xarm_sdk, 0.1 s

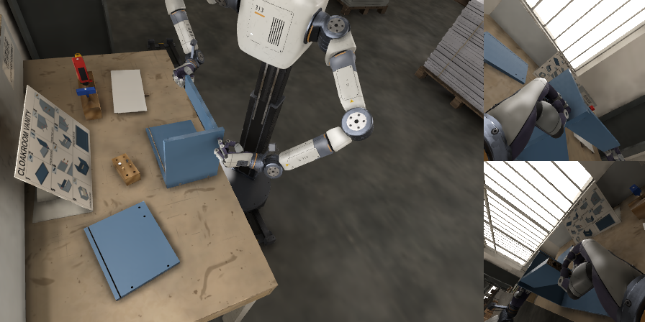R 281 -247 1088, 57 82 1, 82 -57 0, 0, tips 17 39 105, 20 51 107, 7 45 62, -10 43 55, -22 42 50. L 480 47 1090, -30 -95 6, -95 31 1, 0, tips 21 -44 80, 18 -43 123, 6 -44 75, -10 -40 66, -23 -39 60. Base. Camera 1152 381 1888, -61 -21 -76, -49 85 16
right.set_servo_cartesian([281.3, -247.3, 1087.6, 13.8, -89.5, -138.7])
right.set_gripper_position(0)
right.move_thumb(17.4, 38.6, 105.4)
right.move_index(19.6, 51.2, 107.3)
right.move_middle(6.7, 45.2, 61.6)
right.move_ring(-10.2, 43.3, 55.2)
right.move_little(-22.2, 42.1, 49.9)
left.set_servo_cartesian([479.5, 46.7, 1089.7, 10.9, -86.7, 61.3])
left.set_gripper_position(0)
left.move_thumb(21.1, -44.0, 80.2)
left.move_index(18.0, -43.4, 122.8)
left.move_middle(5.7, -43.9, 74.8)
left.move_ring(-9.7, -40.4, 66.2)
left.move_little(-22.5, -38.5, 59.7)
base.move(0.0, 0.0, 0.0)

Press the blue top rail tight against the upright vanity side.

right.set_servo_cartesian([277.3, -264.8, 1083.4, 124.6, -87.8, -247.9])
right.set_gripper_position(32)
right.move_thumb(17.4, 31.1, 106.4)
right.move_index(18.6, 61.3, 108.2)
right.move_middle(6.6, 43.4, 69.0)
right.move_ring(-10.2, 40.3, 61.0)
right.move_little(-21.3, 39.7, 55.2)
left.set_servo_cartesian([481.0, 49.6, 1089.8, 10.2, -86.8, 61.9])
left.move_thumb(21.1, -44.1, 80.2)
left.move_index(17.5, -44.3, 123.1)
left.move_middle(5.7, -43.9, 74.7)
left.move_ring(-9.7, -40.0, 66.2)
left.move_little(-22.5, -38.5, 59.6)
base.move(-0.1, 0.0, 0.0)
